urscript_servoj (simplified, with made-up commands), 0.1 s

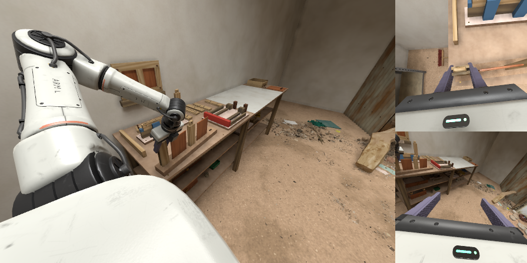R joints 13 59 50 120 -67 94 -22, 375 -335 419, 65 66 -38, 75 -64 18, 128. L joints 16 120 -37 127 -100 79 137, 235 571 143, -16 47 -87, 95 33 0, 45. Torso joints 403. Base. Head 57 33. Camera 119 75 543, 46 70 -55, 84 -55 0
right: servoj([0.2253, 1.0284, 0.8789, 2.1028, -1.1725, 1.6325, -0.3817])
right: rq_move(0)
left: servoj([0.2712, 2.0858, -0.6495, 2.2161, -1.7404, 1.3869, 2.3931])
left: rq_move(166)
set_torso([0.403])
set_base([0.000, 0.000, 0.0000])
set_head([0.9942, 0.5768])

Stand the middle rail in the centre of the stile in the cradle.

left: servoj([0.3064, 2.1269, -0.6257, 2.2157, -1.6834, 1.4107, 2.3494])
left: rq_move(186)
set_base([0.000, 0.000, 0.0001])
